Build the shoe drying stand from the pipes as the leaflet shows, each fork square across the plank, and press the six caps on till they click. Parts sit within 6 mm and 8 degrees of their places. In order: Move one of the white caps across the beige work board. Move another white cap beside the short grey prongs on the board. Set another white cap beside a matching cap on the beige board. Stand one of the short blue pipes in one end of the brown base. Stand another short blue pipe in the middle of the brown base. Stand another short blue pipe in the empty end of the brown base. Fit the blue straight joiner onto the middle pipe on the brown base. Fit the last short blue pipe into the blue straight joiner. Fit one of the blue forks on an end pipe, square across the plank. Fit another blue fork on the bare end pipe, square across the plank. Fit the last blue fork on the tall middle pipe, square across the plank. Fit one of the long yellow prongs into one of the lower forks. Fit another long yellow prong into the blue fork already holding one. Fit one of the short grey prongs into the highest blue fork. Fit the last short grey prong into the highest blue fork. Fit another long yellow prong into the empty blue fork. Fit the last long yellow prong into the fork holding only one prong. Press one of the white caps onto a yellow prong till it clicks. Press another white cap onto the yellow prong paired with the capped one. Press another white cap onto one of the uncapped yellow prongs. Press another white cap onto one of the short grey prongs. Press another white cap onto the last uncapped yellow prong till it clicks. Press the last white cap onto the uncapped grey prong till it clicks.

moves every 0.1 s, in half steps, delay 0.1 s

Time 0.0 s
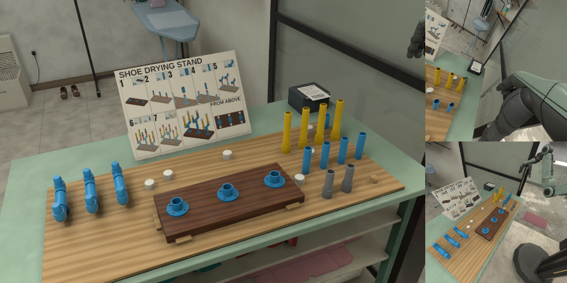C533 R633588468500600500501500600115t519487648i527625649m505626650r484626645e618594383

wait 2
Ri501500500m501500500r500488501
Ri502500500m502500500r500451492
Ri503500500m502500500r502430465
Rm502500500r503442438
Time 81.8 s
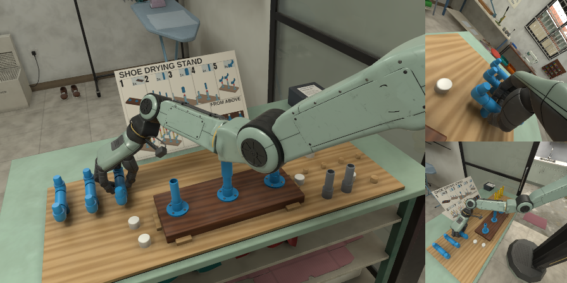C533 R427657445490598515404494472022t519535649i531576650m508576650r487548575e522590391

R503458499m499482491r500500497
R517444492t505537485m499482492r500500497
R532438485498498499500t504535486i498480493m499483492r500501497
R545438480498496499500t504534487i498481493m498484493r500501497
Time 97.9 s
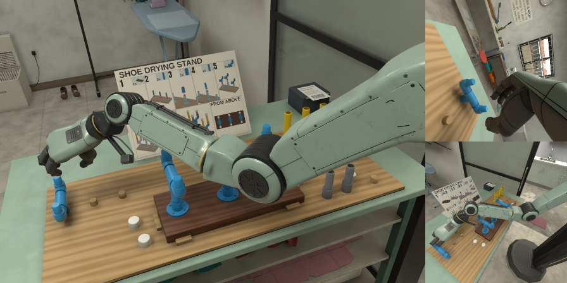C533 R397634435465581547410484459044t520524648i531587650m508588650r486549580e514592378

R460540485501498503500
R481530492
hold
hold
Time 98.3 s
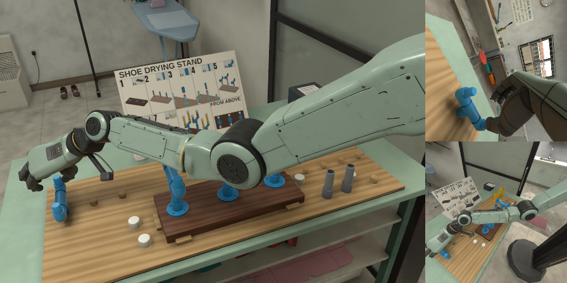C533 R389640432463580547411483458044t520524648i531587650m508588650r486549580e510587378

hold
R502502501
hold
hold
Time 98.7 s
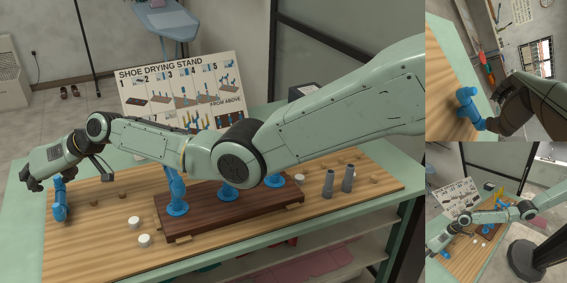C533 R389641432463580547411483458044t520524648i531587650m508588650r486549580e510588378

R500502500
hold
hold
hold
R502506501e500508500
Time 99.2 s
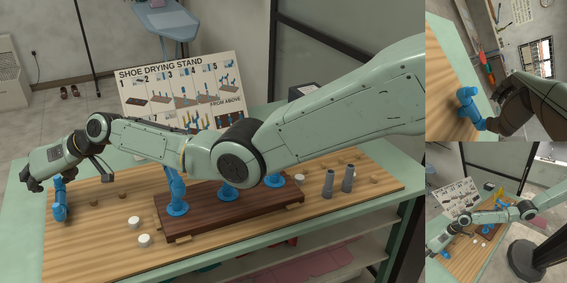C533 R389641432463580547411483458044t520524648i531587650m508588650r486549580e510588378

R502520501e500522500
R500536500e500536500
R500540500e500540500
R500530500e500534500
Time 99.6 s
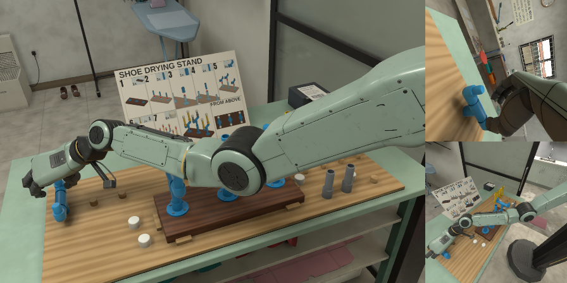C533 R389648432463580547411483458044t520524648i531587650m508588650r486549580e510594378

R500514500e500518500
Re500504500
hold
hold
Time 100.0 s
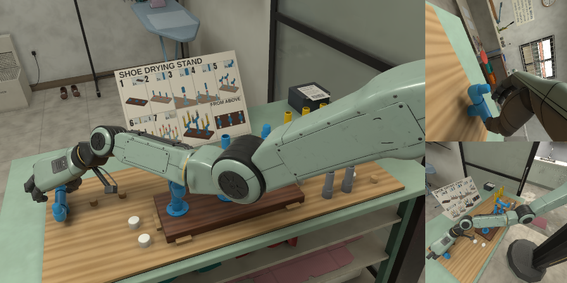C533 R389649432463580547411483458044t520524648i531587650m508588650r486549580e510596378

hold
R500516500i499497500m500499500
R501532498502498501500t500504501i499494500m500495500
R503538499t500507501i500491500m500492500
R502532501500500500500t500510500i500489499m500490500
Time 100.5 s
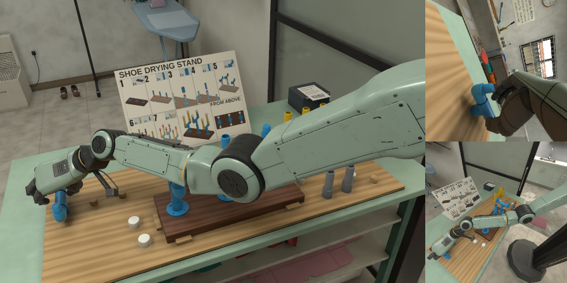C533 R389654432462580547411483457039t520526649i530583650m508585650r486549580e509596379

R500518500t500511500i500493500m500489500
Rt500510500i500499500m500495500
Rt500501500i500498500m500499500
Rt502514495i499491497m500493496r500500499
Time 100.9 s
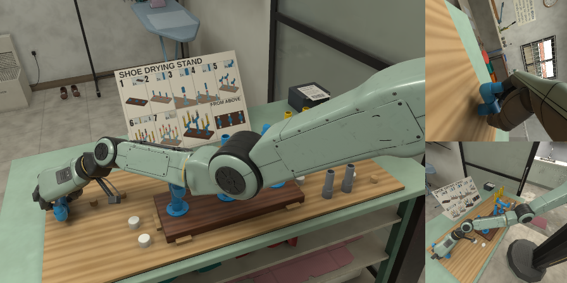C533 R389657432462580547411483458025t519533650i531577651m508577651r486549580e509595379

Rt503527490i498484494m499486493r500500496
R500498500t504534487i497482494m499484493
R500480500t504537485i497482493m499483492r500500496
R502458501t505538484i497481493m499482492r500500497
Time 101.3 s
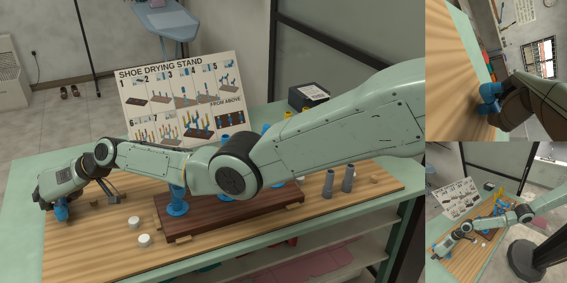C533 R389657432462580547411483457022t519535648i531575650m508575649r486549576e509595379

R512440501r500500497
R523430501t505537485r500501497
R538432501
R551440503t504535486i497482493m499483492r500501497
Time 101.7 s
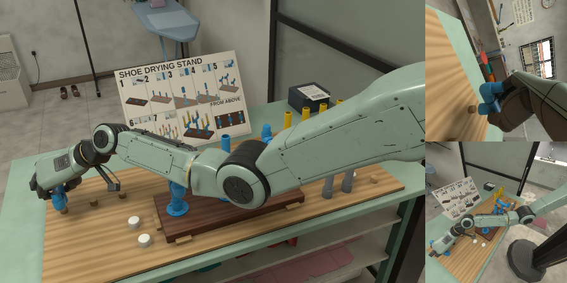C533 R393643432462580547411483457021t519535648i531575650m508576649r486549572e515602377

R563448504t504533487i497482494m499484493r500501497
R574448504
R586450505t504532488i497483494r500501498
R593454502r500501498
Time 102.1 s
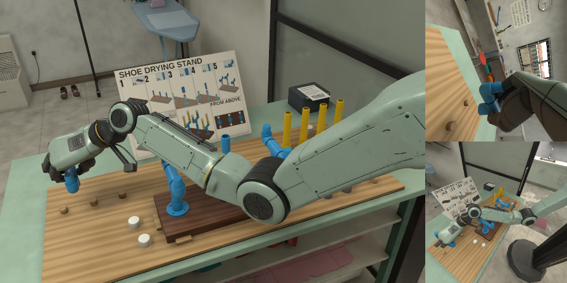C533 R407631432462580547411483457021t519535648i531575650m509576649r486551569e525611375

R597456503t504531488
R595454502t504531489i498483494m498485494
R594452501
R590452498499498497500
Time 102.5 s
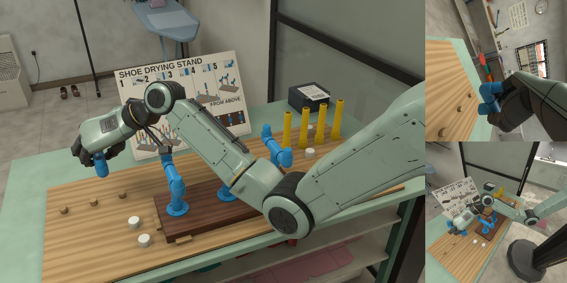C533 R428621433462579547411482457021t519535648i531575650m508576649r486551567e536617374

R590448496
R590446496
R593450495
R594456496
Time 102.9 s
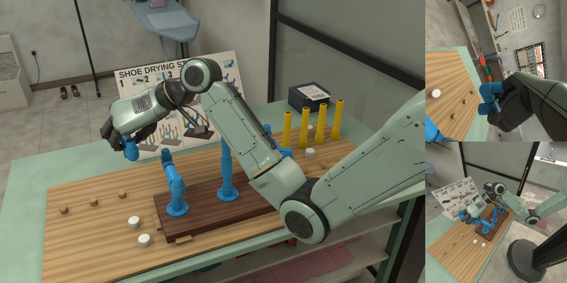C533 R448610432461579547412483456021t519535648i532575650m507575649r486551567e544620374

R598464499
R601470501
R603474502
R603480505
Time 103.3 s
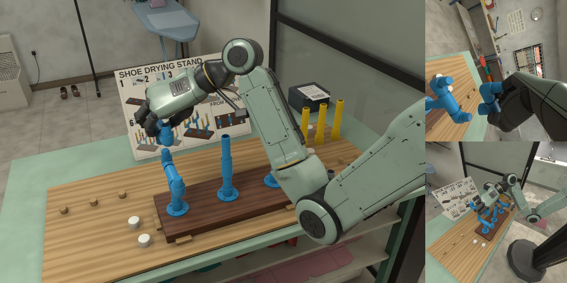C533 R470602431461579547412483457021t519535648i532575650m507575649r486551567e552623375

R603484505
R603486505
R598490506
R578496507
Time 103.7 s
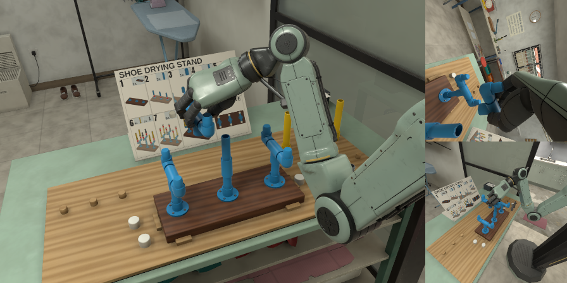C533 R492598432461579547412483457021t519535648i532575650m507575649r486551567e562624377

R554500505
R529502503
hold
hold
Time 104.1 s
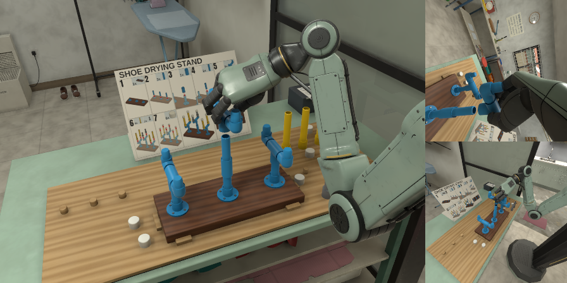C533 R503598433462580547412483457021t519535648i532575650m507575649r486551567e565625377

hold
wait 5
R500498500
hold
hold
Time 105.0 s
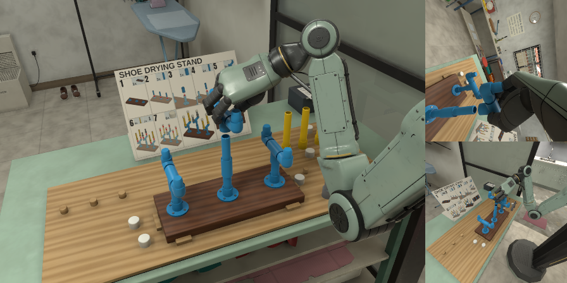C533 R503598433462580546411483457021t519535648i532575650m507575649r486551567e565625377

Rt504530489i496483494m500486494
hold
R500500500
R500508500500504500500
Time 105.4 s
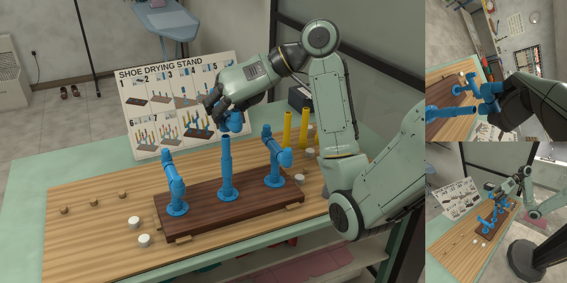C533 R503598433462580546411483457021t520535648i530575650m508575649r486551567e565625377

R498514499502510501500t504531488
R499516497503510499500
R499516497503508499500
R498516499
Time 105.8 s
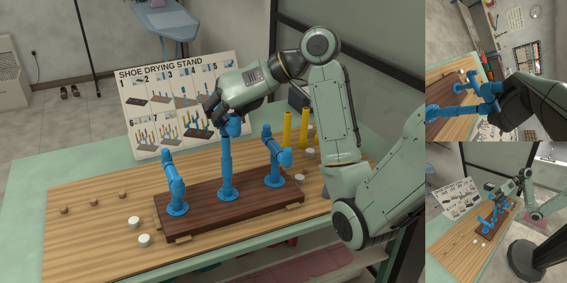C533 R503602433465579550409484462021t520535648i530575650m508575649r486551567e566627372

R500516500500502500500t503532488i498482493m500485494
R502522501
R500526500
R500526500
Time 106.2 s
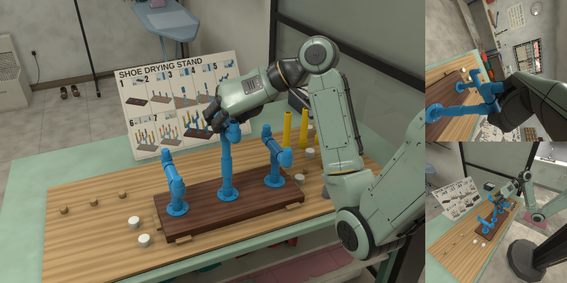C533 R502606433466579550408484463021t519535648i531575650m509575649r486551567e567628368

R501526498
R500514500
hold
hold
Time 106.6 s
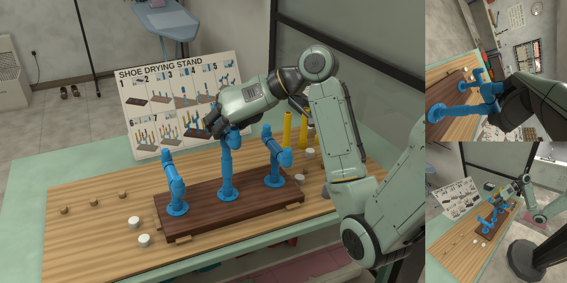C533 R502609433466579550408484463021t519535648i531575650m509576649r486551567e568629365

Rt503525492i498487496m499488496
R500502500t501509498i499495499m500496499
Rt500499500i500501500m501500500
R500500500m500501500
R500498500i500501500
R500492500t500500499i500501500m500501500
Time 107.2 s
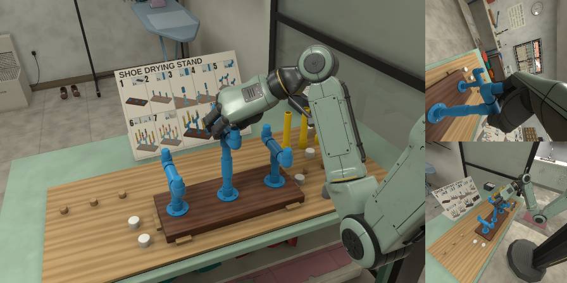C533 R502609433466579550408484463026t519532649i531577650m509577650r486551567e568629365

R500474500t500498500i500503500m500503500
R505456503t500494500i500507500m500507500r500499504
R523444520494502501500t500493501i500509500m500508500r500499506
R542444541490506500500t501496500i500506500r500499507
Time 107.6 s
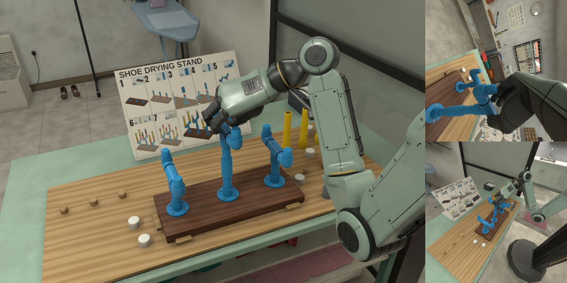C533 R503602434466580550408484463034t519529648i531582650m509582650r486551569e566626373

R561466560484510499500i500502500r500499507
R570492574481514497500m499500500r500499506
R570510582479518495500r500499504
R566522581480520494500r500499502
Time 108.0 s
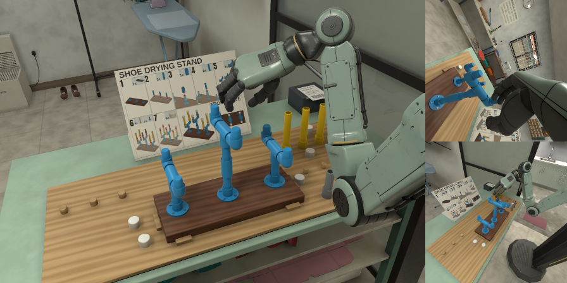C533 R517597448470586542406481474041t520526648i531586650m508586650r487549578e571620388

R559532581478524493500r500499501
R556538581477526491500
R553542582475526490500
R554546580475524490500
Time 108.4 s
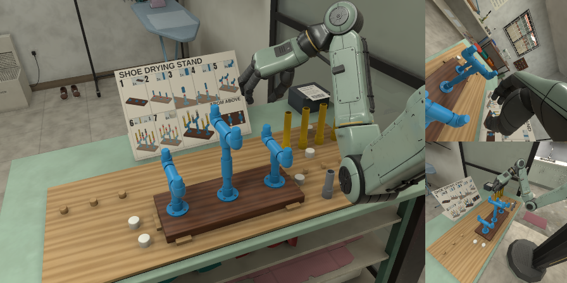C533 R530605465481594530402482494040t520526648i531586650m508586650r487548579e575615396

R557548580476522493500
R558548578476520493500
R560548572476516493500
R558550564478512497500
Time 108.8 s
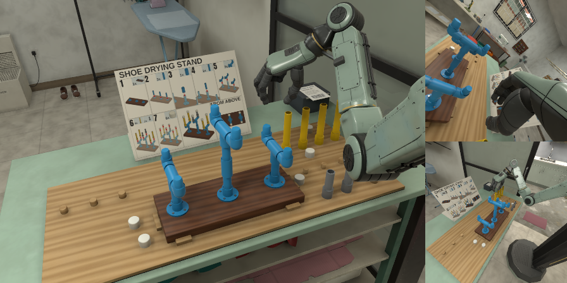C533 R543615482490599512401488512040t520526648i531586650m508586650r487548579e579608406

R543550546484508499500
R525544524492504497500
R509528508
hold
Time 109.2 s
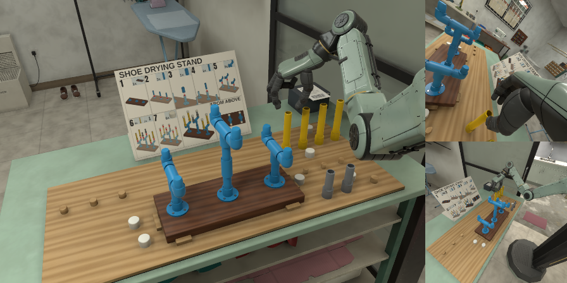C533 R552625490491600501402491518040t520526648i531586650m508586650r487548579e582604410

hold
hold
hold
R500518500t500502500i500497500m500496500
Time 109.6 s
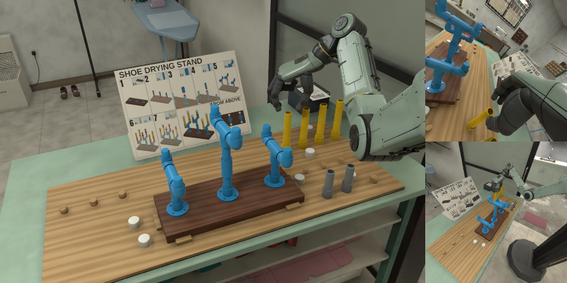C533 R552626490492600502402491518040t520526648i531586650m508586650r487548579e582604409

R500534500499500502500t500506500i500493500m500493500
R498538499t500509500i500490500m500490500
R500530500t500510501i500489500m500490500
R500520500t500510501i500490500m500494500
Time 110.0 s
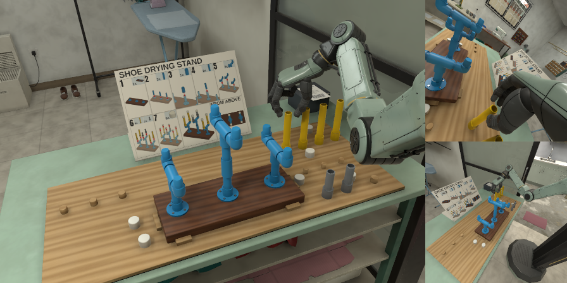C533 R552632490491600501402491518025t520533648i531577650m508577650r487548579e582606407

Rt500509500i500495500m500494500
Rt500501500m500498500
Rt501513495i498493497m500493496r500500499
Rt503524490i497487495m500488494r500500496
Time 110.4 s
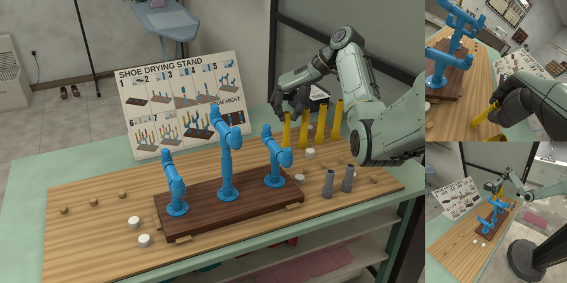C533 R552634490491600501402491518015t520538650i531572650m508572651r487548579e582606407

R500498500t502519493i498491497m500492496
R500488500t502519494m499492497r500500496
R500478500t502520493i498490496m499491496r500500497
R500474500r500500497
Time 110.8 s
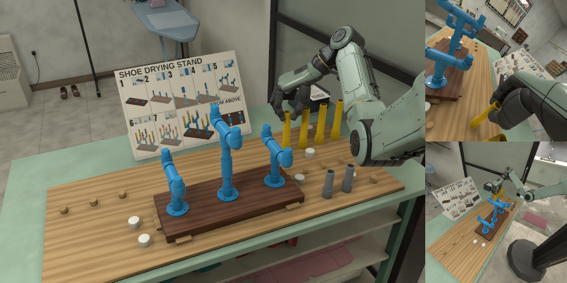C533 R552632490491600501402491518012t520540648i531571650m508571649r487548575e582606408

R500476500r500501497
R500486500
Rt502521493i498489496r500501497
Rm500490496r500501497
